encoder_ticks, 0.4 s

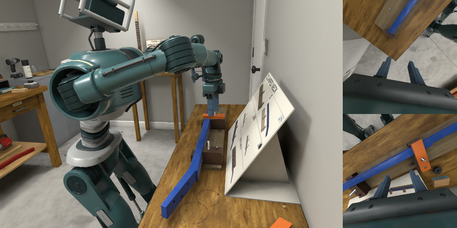R joints 108 -1 -105 80 -70 78 95, 436 78 1004, 1 1 -100, 32 95 1, 53. L joints 80 90 -64 109 -85 104 133, 352 458 1048, 1 -1 -100, -92 -39 0, 46. Torso joints 400. Base. Camera 445 -836 1338, -19 92 -35, 98 17 -7
3272,2041,852,2962,1249,2937,3132,53,2953,3069,1314,3286,1085,3227,3560,46,400,0,0,2048

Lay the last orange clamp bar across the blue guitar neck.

3314,2225,810,3148,1242,2907,3328,53,2953,3069,1314,3286,1085,3227,3561,46,400,0,0,2048
